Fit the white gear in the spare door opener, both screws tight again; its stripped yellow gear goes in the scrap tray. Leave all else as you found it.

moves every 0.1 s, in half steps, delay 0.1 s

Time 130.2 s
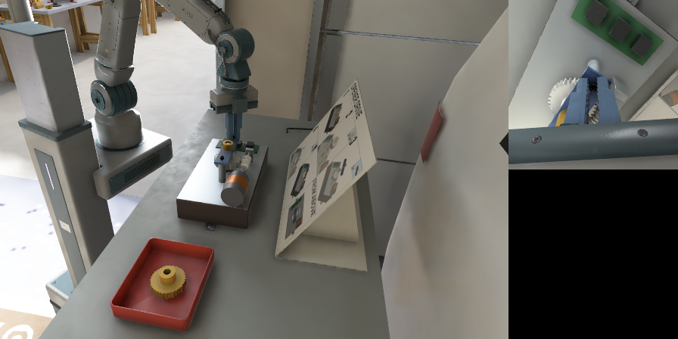C534 R491615455500600500593500536009e418526495

R499502498499626498500
R499502498499624498500
R499502498499624498500e504500513
R499502498500626500500
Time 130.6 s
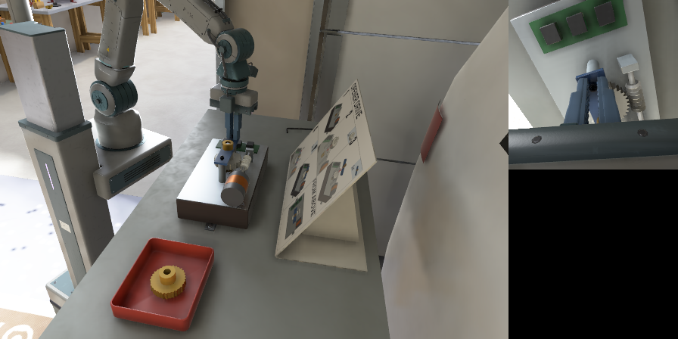C534 R490615455500600500586500450009e420526497

R499502498500626500500
R499502498500626500500
R499502498499626498500
R499502498499618498500
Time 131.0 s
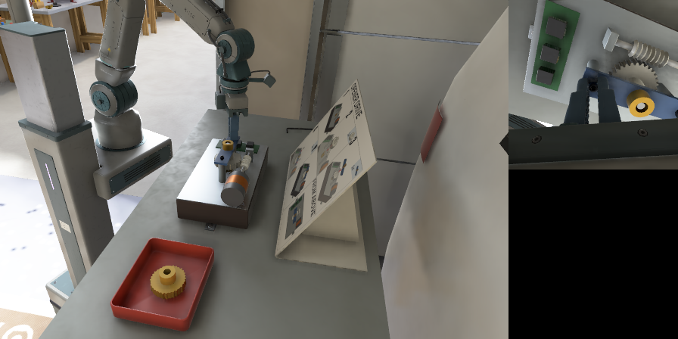C534 R490615455500600501514501401009e421526499

R499502498500576500500
hold
R499502498500504500500
hold
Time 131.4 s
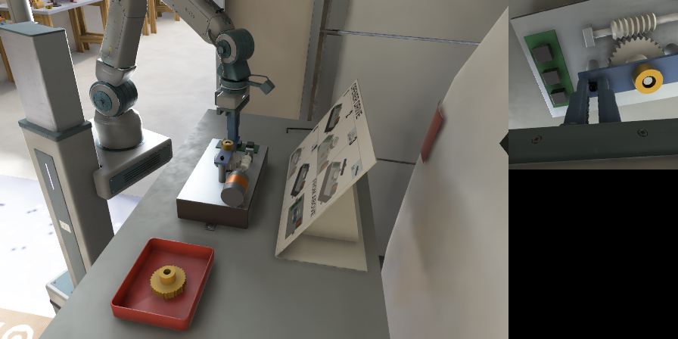C534 R490615455500600500470500405009e422526501

R499502498500492500510
R499502498500450500507e495498497
R499500498500404500500
R499502496500380500500
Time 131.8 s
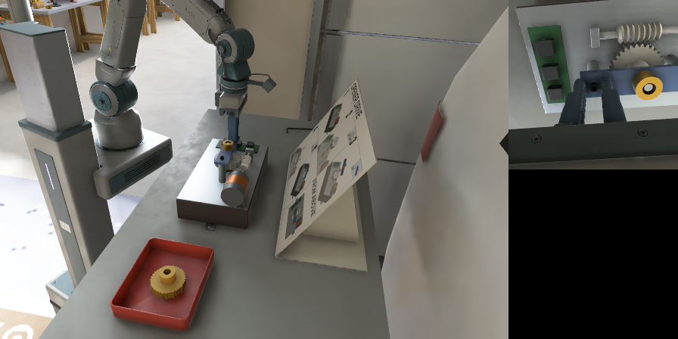C534 R491615455500600500492500400016e422526500

R499502498501376502500
R499502498501376502500
R499502496502374501500
R497502497502374499500
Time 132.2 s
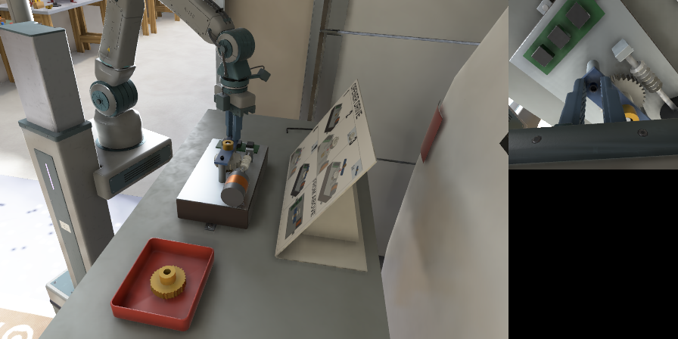C534 R491615455500600500572500431016e420526498

R499502498502374499500e491500492
R499502498500374500500
R499502496501374502500
R499502498501374502500
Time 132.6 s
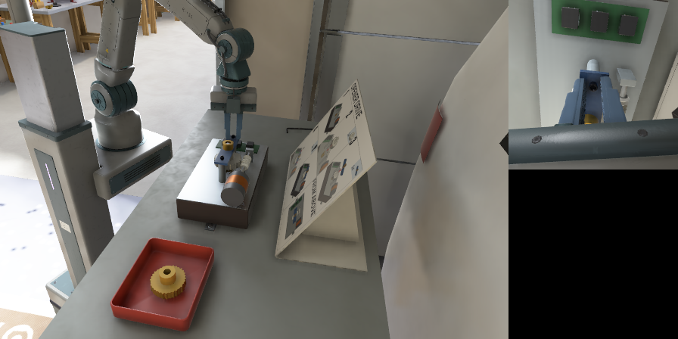C534 R491615455500600500599500514016e419526496

R498502499502374499500
R498502499502374499500
R499502498500374500500
R499502498501374502500e495500491
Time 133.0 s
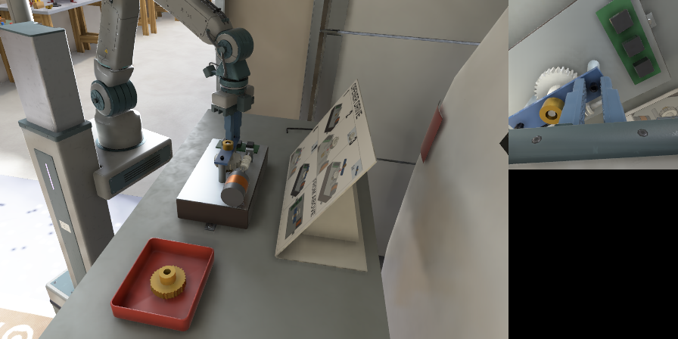C534 R490615455500600500551500586016e418526494

R499502498501376502500
R499502496500376500500
R499502498500374500500
R498502499501374502500
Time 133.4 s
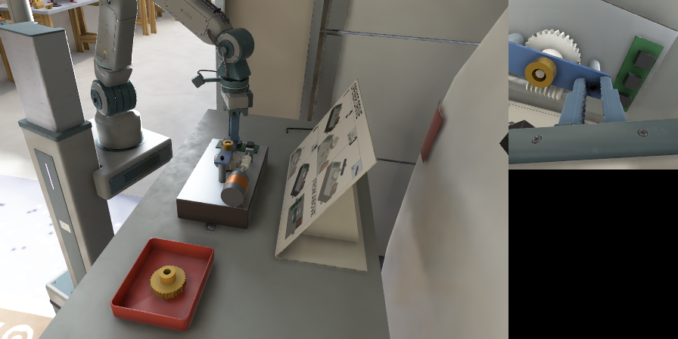C534 R491615455500600500465500594016e416526492

R498502499502374501500
R499502498502374501500e497502490
R499502496500374500500
R499502496500374500500
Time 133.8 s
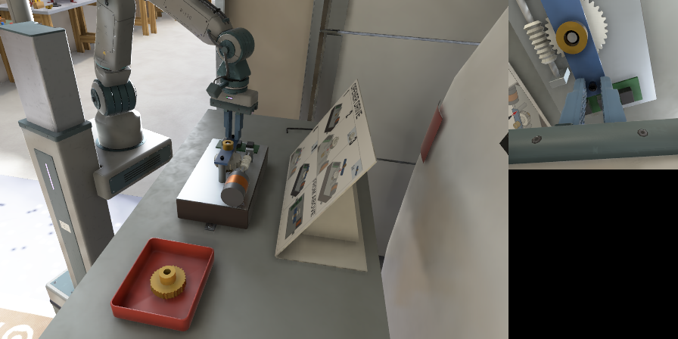C534 R490615455499600500405499531016e415526490

R498502499500392500484
R499502498500474500500
R498502499500564500500
R498502499500616500500e510498512
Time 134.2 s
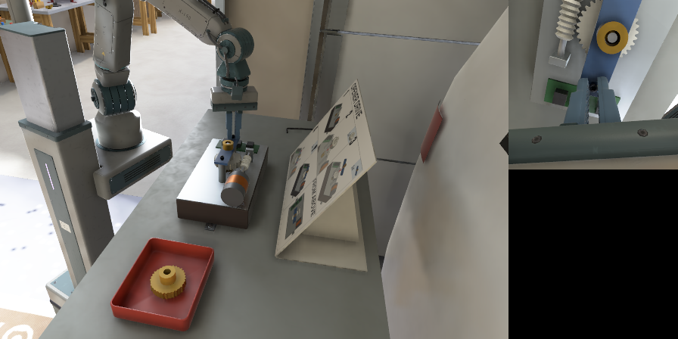C534 R490615455500600500401500487009e414526488

R498502499500626500500
R498502499499626498500
R499502498499626498500
R499502498500626500500
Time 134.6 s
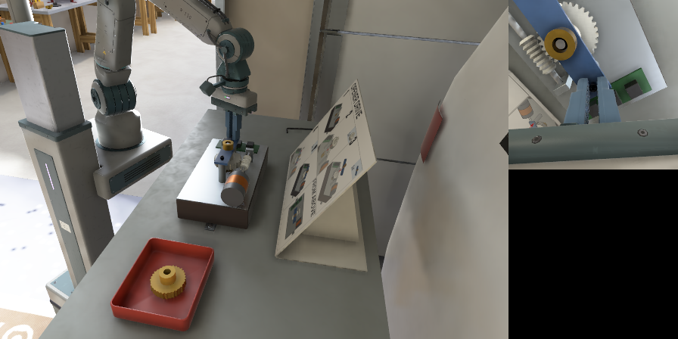C534 R490615455500600500427500569009e415526490

R499502498500626500500
R499502498500626500500
R499502498499626498500
R499502498499624498500e505500511
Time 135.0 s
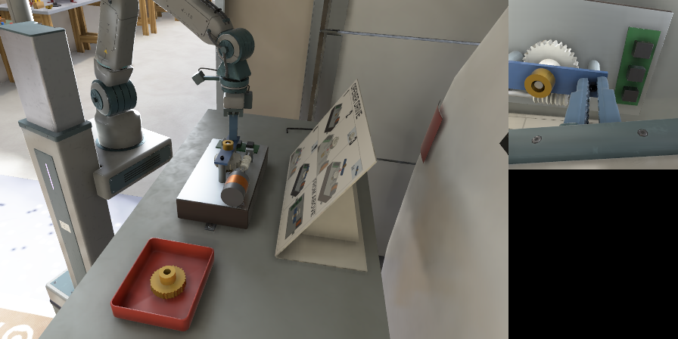C534 R490615455499600500509500600009e417526493

R499502498499624498500
R499502498500626500500
R499502498500626500500
R499502498499626498500
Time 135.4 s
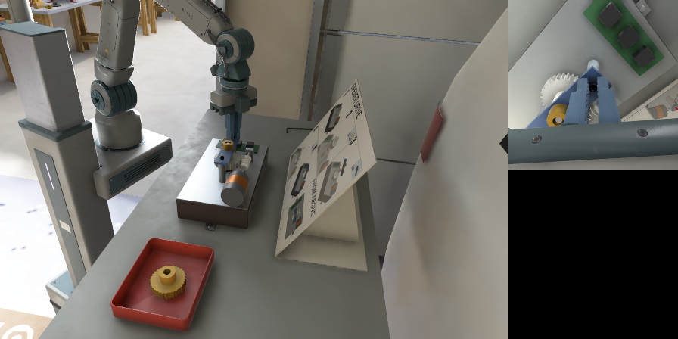C534 R490615455499600500583500556009e418526494

R499502498499626498500
R499502498499626498500
R499502498500626500500
R499502498500626500500e505500511
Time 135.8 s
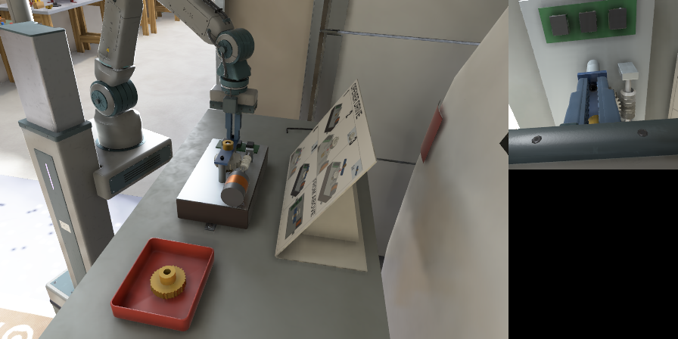C534 R491615455500600500595500470009e419526497

R499502498500626500500
R499502498499626498500
R499500498499624498500
R499502498500624500500
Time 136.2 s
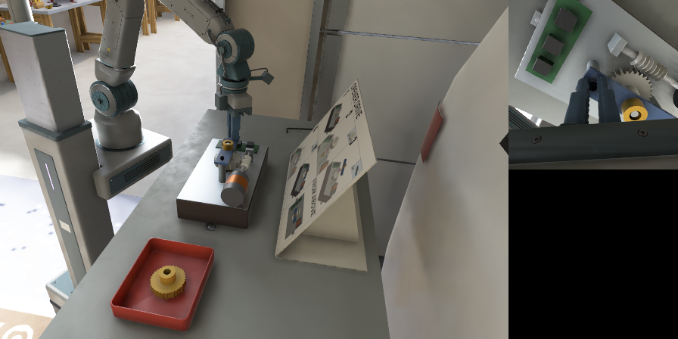C534 R491615455500600500536500407009e420526498

R499502498500618500500
R499500498500576500500
R499502498500530500500
hold
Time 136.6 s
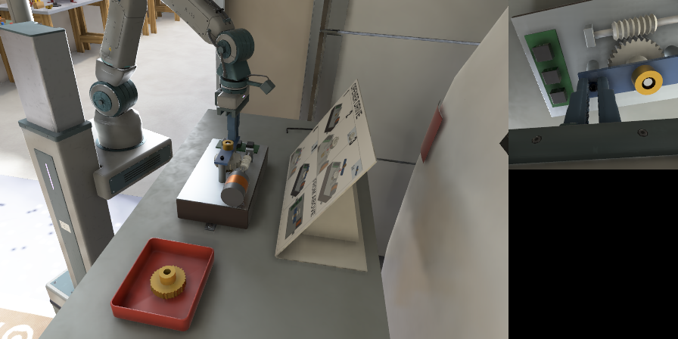C534 R491615455500600500470500404009e422526501

hold
R499500498500452500510
R499500498500404500507e493498496
R497502497500380500500
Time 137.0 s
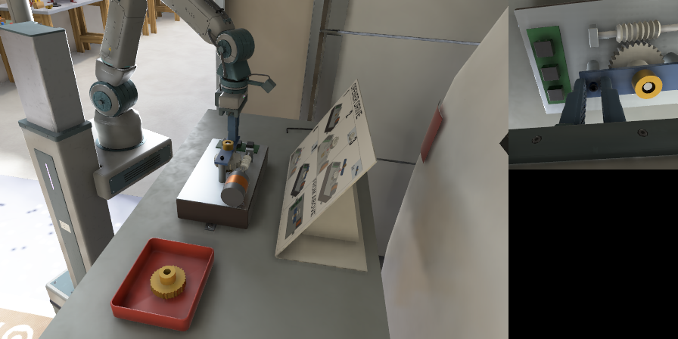C534 R491615455500600500491500400019e422526500

R497502497500380500500
R499502498501380502500
R499502498501380502500
R499504496502378501500
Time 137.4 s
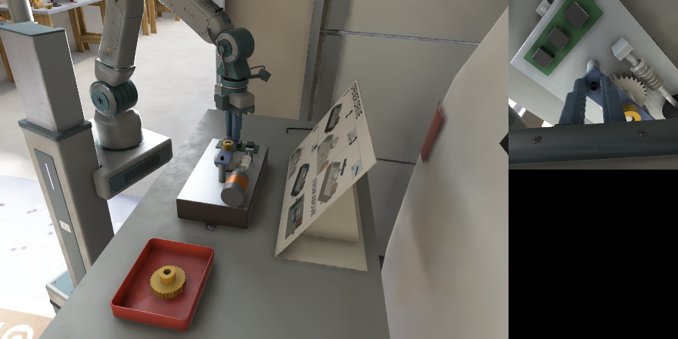C534 R491615455500600500569500428016e420526498

R499502498502378499500e494500493
R499502498502380499500
R498502499500380500500
R498502499501380502500
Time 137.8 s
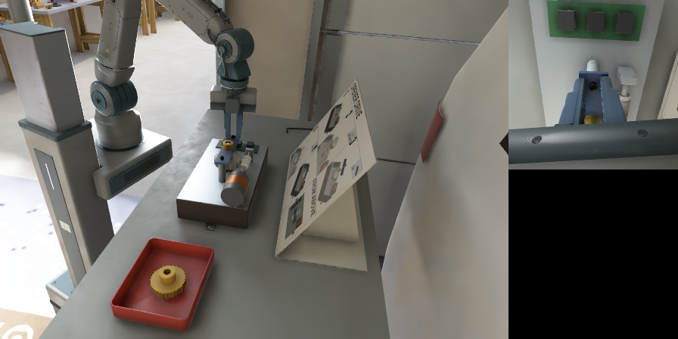C534 R490615455500600500600500506016e419526496

R499502498501378502500
R499502496502378499500
R499502496502380499500e493500492
R499500498500380500500
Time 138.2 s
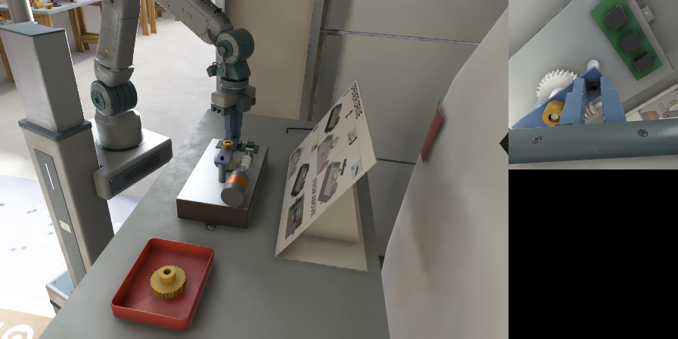C534 R490615455500600500560500580016e418526495

R499502498501380502500
R499502498501378502500
R499502496500378500500
R497502497500380500500
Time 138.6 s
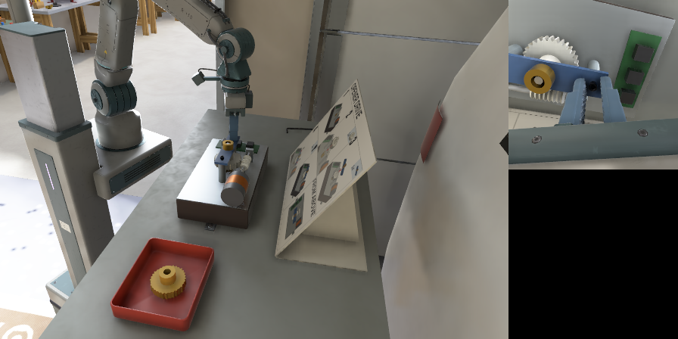C534 R491615455500600500478500598016e417526492

R498502501501380502500e496500493
R499502498501380502500
R499502496502394499484
R499502498502474499500
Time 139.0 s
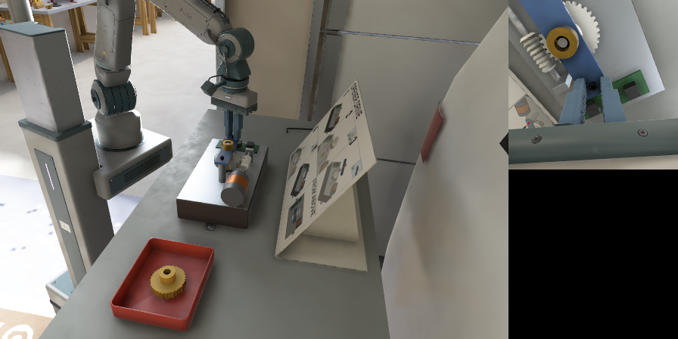C534 R490615455500600500412500548016e415526490

R499502498500562500500
R499502498500612500500
R499502498499622498500
R499502498499622498500
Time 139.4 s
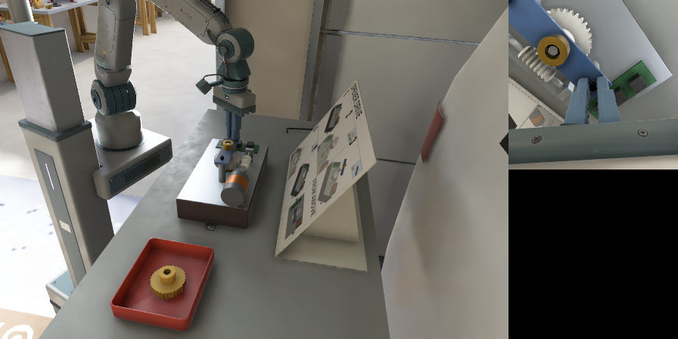C534 R490615455500600500439499580008e416526491

R499502498500620500500e508498512
R499502498500620500500
R499502498500620500500
R499502498499620498500
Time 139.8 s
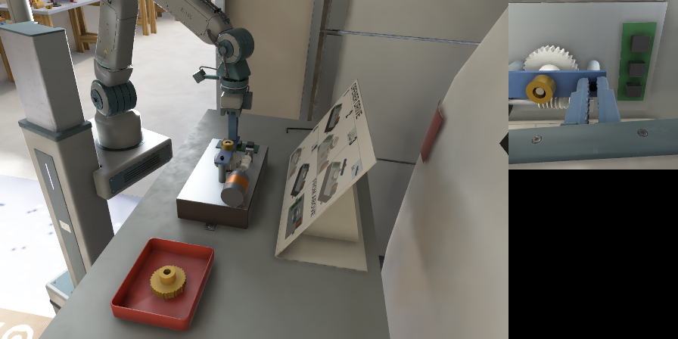C534 R490615455500600500521500598008e417526493

R499502498499622498500
R499502498500622500500
R499502498500620500500
R499502498500620500500e505500511
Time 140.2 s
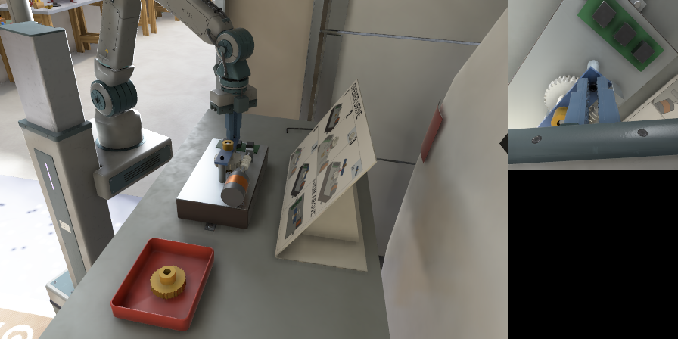C534 R490615455500600500588500548008e418526495

R499502496499622498500
R499502496500622500500
R499502496498620501500
R499502496498620501500
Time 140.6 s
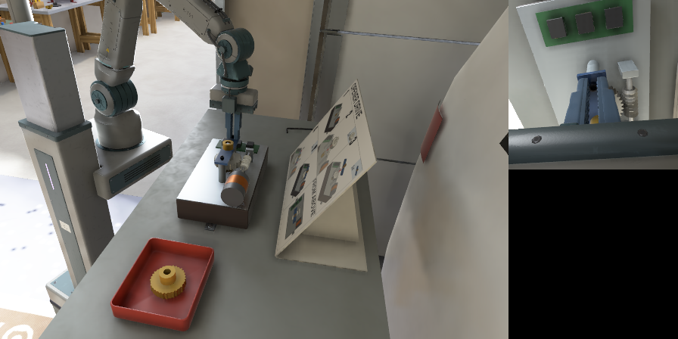C534 R491615455500600500593501464008e419526497

R499502496499620498500
R499502496499622498500
R497502497500622500500e504500513
R498502499500620500500
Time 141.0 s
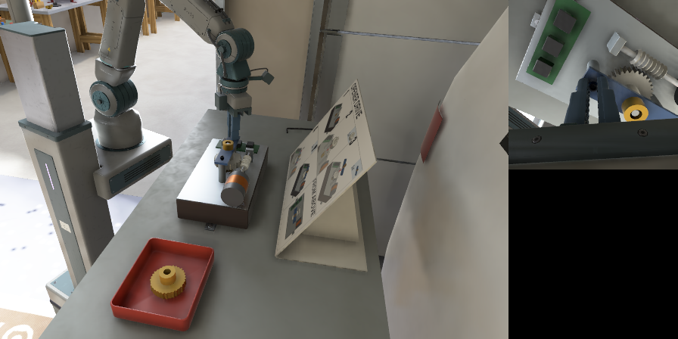C534 R491615455500600500533500406009e421526499

R499502498500612500500
R499502498498574501500
R499502498500530500500
hold
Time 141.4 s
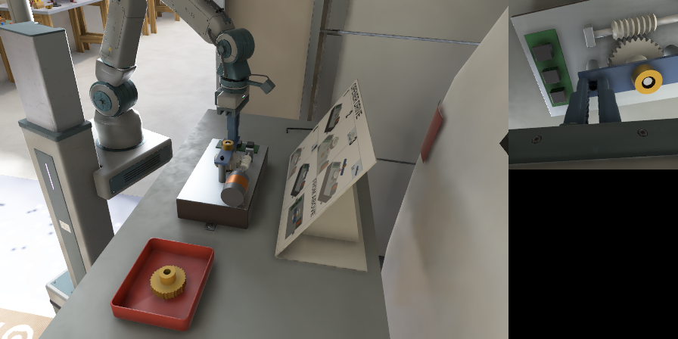C534 R490615455499600500470500405009e422526500

R499502498500500500500
hold
hold
R499502498500500500510
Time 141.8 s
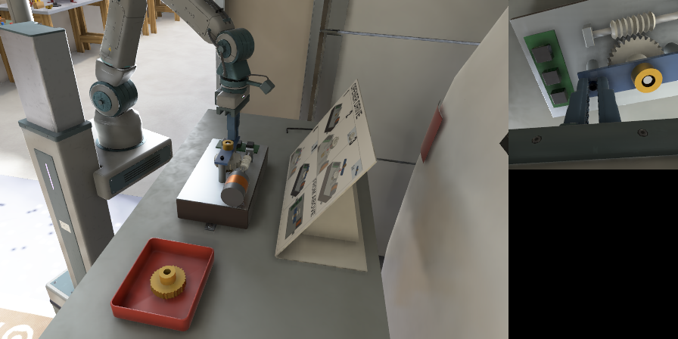C534 R490615455500600500469500405009e422526501

R499502498500500500508
hold
hold
R499500496
R499484496500498500500
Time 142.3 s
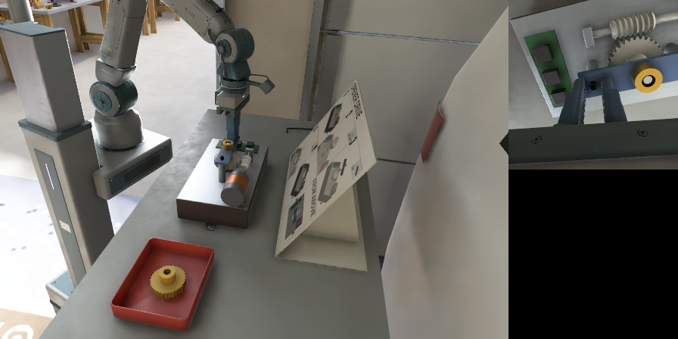C534 R490615455500600500469500405017e422526501

R499468496500490500500
R498470492502460499500
R496484487502430499500
R496496480501408502500
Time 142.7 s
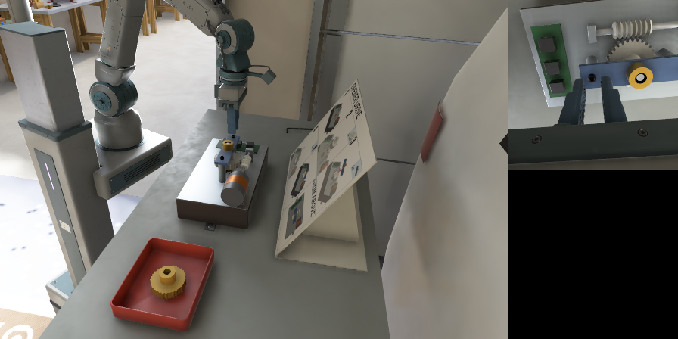C534 R490610454500600500488500401017e420526501

R496500480500400500500
R496502480500396500500e497500489
R494502479500396500500
R496502478501396502500
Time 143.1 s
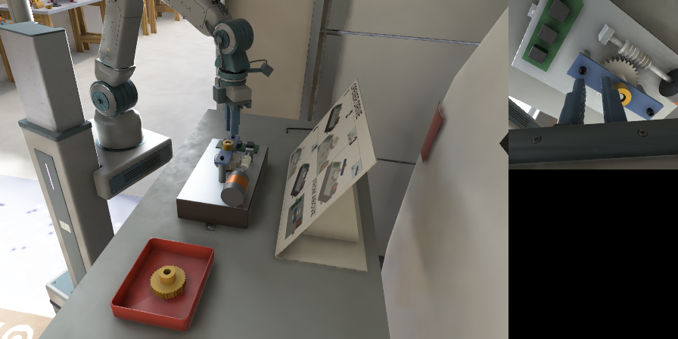C534 R490609451500600500556500417017e420526498

R496502480501396502500
R496502480502396501500
R494502481502396499500
R496502480502396499500
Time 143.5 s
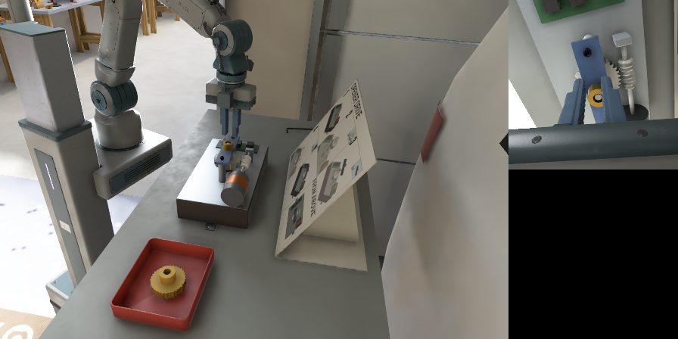C534 R489609447500600500597501476017e420526495

R496502480500396500500
R496502480500396500500e497502489
R494502481500396500500e494502487
R494502479501396502500
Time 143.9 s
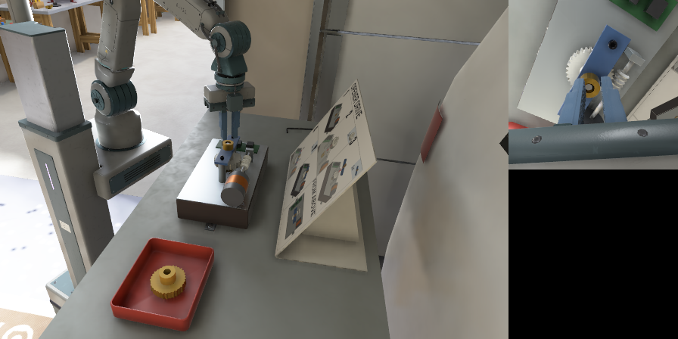C534 R489609443500600500588500548017e419527492

R496504480501396502500
R496504480500396500500
R494502481502396499500
R494500481500396500500
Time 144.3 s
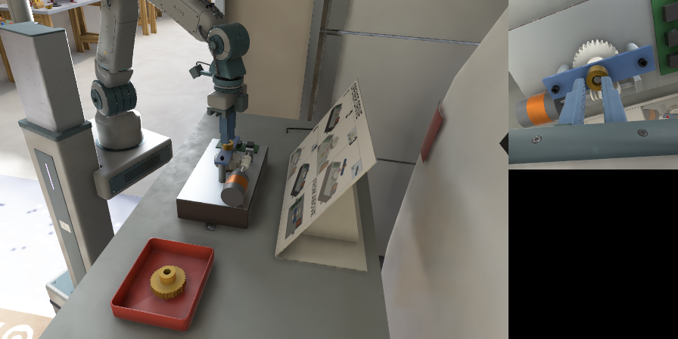C534 R488609440500600500532500595017e418528488

R496502480501396502500
R496502480501396502500e496502487
R496502480502396499500e493502485
R496504480502396499500e494502487
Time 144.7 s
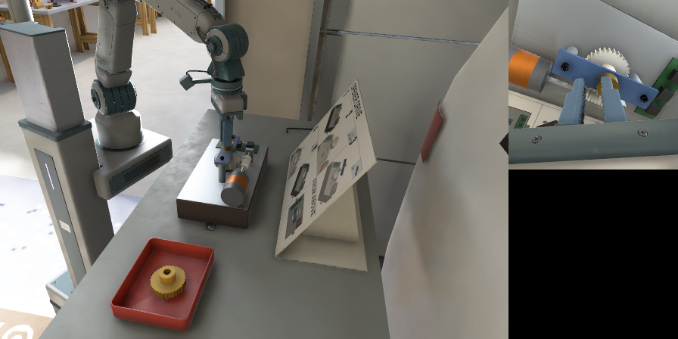C534 R487609436500600500459500591017e417528485

R496504480500396500500
R496502480500396500500
R494502481500396500500
R494502481500396500500
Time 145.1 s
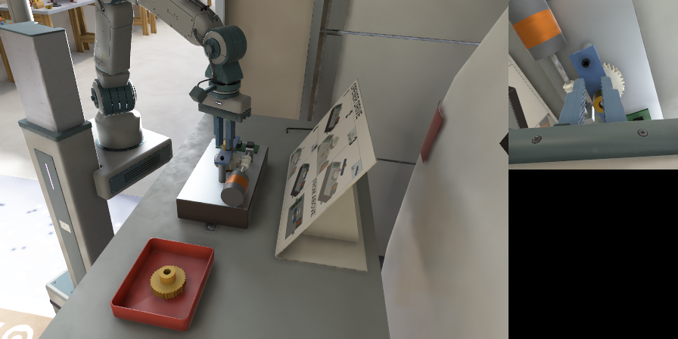C534 R486609432500600500408500539017e416529480

R496502480501396502500
R496502480501400502500e493506483
R497504482502408499500
R496512487502434499500
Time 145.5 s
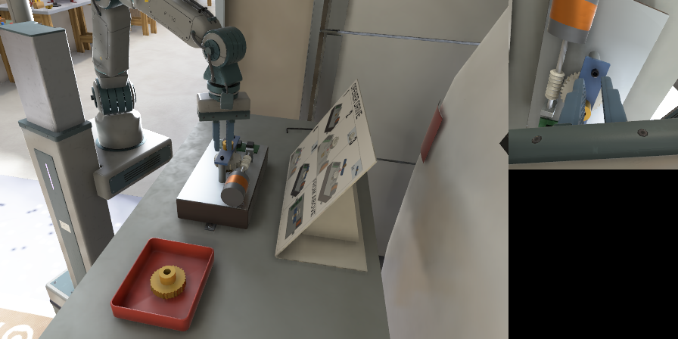C534 R486609429499600500405499469017e414531476

R498518492500462500500
hold
R499506496500496500500
hold
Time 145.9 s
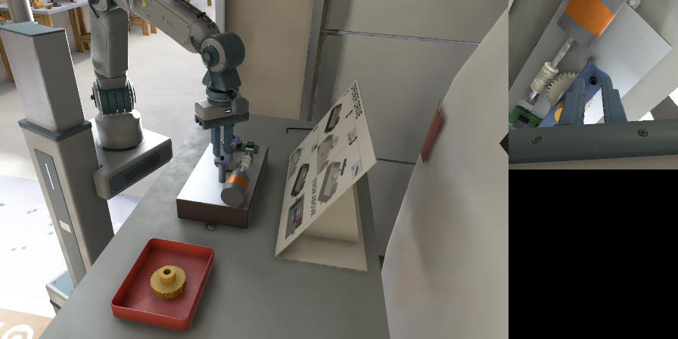C534 R485611428500600500416500446017e413532473

hold
R500510500
R498516501
R499520498
